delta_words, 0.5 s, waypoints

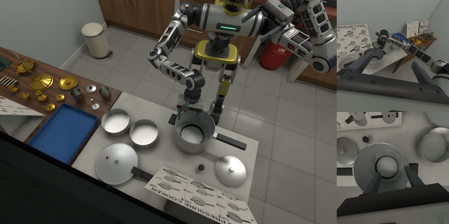R 101 755 408, -6 96 -28, -98 0 21, 66. L 342 444 644, -82 43 -37, -42 -3 91, 110. Base. Camera 941, 1 86 51, 100 -2 0

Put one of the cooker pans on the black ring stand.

R left 119 down 5 away 28 cw 18 close 20 L right 0
